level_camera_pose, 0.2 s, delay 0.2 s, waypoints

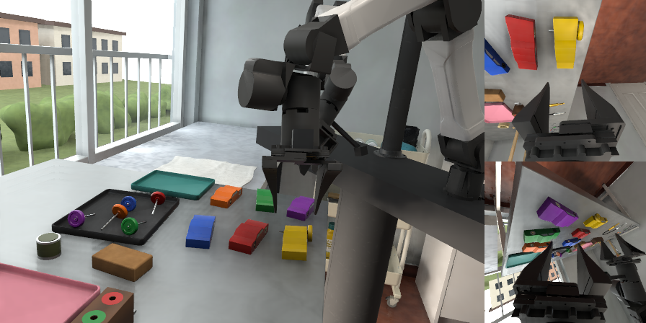R 167 220 785, -50 69 -53, 30 -43 -85, 46. L 104 222 559, 4 95 -32, 100 -6 -7, 60. Camera 1090, 2 27 96, 100 -8 0
R542555446450569447530457415046 L526555390504595468600494493060

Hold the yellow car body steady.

R542555443449566444537458417046
